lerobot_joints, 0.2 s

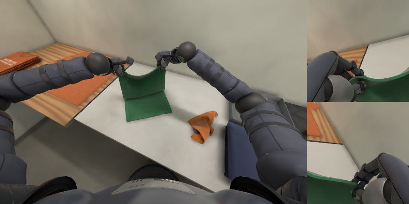R joints 69 28 -57 96 43 -68 41, 649 -39 222, 23 20 -95, 91 32 28, 2, tips 16 41 122, 21 59 126, 4 58 125, -13 52 122, -28 53 109. L joints 88 49 -84 117 39 -77 82, 594 171 221, 29 -7 -95, -95 -14 -28, 0, tips 21 -47 122, 26 -59 126, 4 -51 122, -13 -51 121, -27 -53 109. Torso joints 661. Base. Head 0 52. Camera 126 0 565, 62 0 -78, 0 -100 0
{"right_j1.pos": 68.7, "right_j2.pos": 27.6, "right_j3.pos": -57.4, "right_j4.pos": 96.5, "right_j5.pos": 43.0, "right_j6.pos": -67.7, "right_j7.pos": 41.4, "right_grip.pos": 2, "right_thumb_x.pos": 15.8, "right_thumb_y.pos": 41.5, "right_thumb_z.pos": 122.5, "right_index_x.pos": 20.7, "right_index_y.pos": 59.0, "right_index_z.pos": 125.6, "right_middle_x.pos": 4.2, "right_middle_y.pos": 57.6, "right_middle_z.pos": 125.4, "right_ring_x.pos": -13.0, "right_ring_y.pos": 52.2, "right_ring_z.pos": 121.6, "right_little_x.pos": -27.9, "right_little_y.pos": 53.3, "right_little_z.pos": 109.2, "left_j1.pos": 87.6, "left_j2.pos": 49.3, "left_j3.pos": -84.2, "left_j4.pos": 117.1, "left_j5.pos": 39.3, "left_j6.pos": -76.7, "left_j7.pos": 82.0, "left_grip.pos": 0, "left_thumb_x.pos": 21.0, "left_thumb_y.pos": -47.3, "left_thumb_z.pos": 121.9, "left_index_x.pos": 26.2, "left_index_y.pos": -59.0, "left_index_z.pos": 126.4, "left_middle_x.pos": 4.0, "left_middle_y.pos": -50.6, "left_middle_z.pos": 122.5, "left_ring_x.pos": -12.6, "left_ring_y.pos": -50.5, "left_ring_z.pos": 121.3, "left_little_x.pos": -27.2, "left_little_y.pos": -52.6, "left_little_z.pos": 109.2, "t1.pos": 660.6, "forward.pos": 0.0, "left.pos": 0.0, "turn_left.pos": 0.0, "pan.pos": 0.0, "tilt.pos": 51.6}

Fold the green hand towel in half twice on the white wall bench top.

{"right_j1.pos": 71.4, "right_j2.pos": 23.9, "right_j3.pos": -58.6, "right_j4.pos": 87.8, "right_j5.pos": 44.5, "right_j6.pos": -65.5, "right_j7.pos": 38.4, "right_grip.pos": 0, "right_thumb_x.pos": 19.7, "right_thumb_y.pos": 71.5, "right_thumb_z.pos": 106.4, "right_index_x.pos": 19.8, "right_index_y.pos": 38.0, "right_index_z.pos": 116.4, "right_middle_x.pos": 4.6, "right_middle_y.pos": 46.9, "right_middle_z.pos": 120.5, "right_ring_x.pos": -12.8, "right_ring_y.pos": 52.1, "right_ring_z.pos": 121.2, "right_little_x.pos": -27.8, "right_little_y.pos": 53.8, "right_little_z.pos": 109.2, "left_j1.pos": 87.6, "left_j2.pos": 47.9, "left_j3.pos": -83.7, "left_j4.pos": 110.2, "left_j5.pos": 41.1, "left_j6.pos": -72.8, "left_j7.pos": 78.1, "left_grip.pos": 0, "left_thumb_x.pos": 20.1, "left_thumb_y.pos": -74.3, "left_thumb_z.pos": 106.3, "left_index_x.pos": 19.4, "left_index_y.pos": -36.4, "left_index_z.pos": 116.1, "left_middle_x.pos": 4.1, "left_middle_y.pos": -47.9, "left_middle_z.pos": 121.2, "left_ring_x.pos": -12.6, "left_ring_y.pos": -50.4, "left_ring_z.pos": 121.4, "left_little_x.pos": -27.5, "left_little_y.pos": -53.1, "left_little_z.pos": 109.2, "t1.pos": 661.9, "forward.pos": 0.0, "left.pos": 0.0, "turn_left.pos": 0.0, "pan.pos": 0.0, "tilt.pos": 51.6}
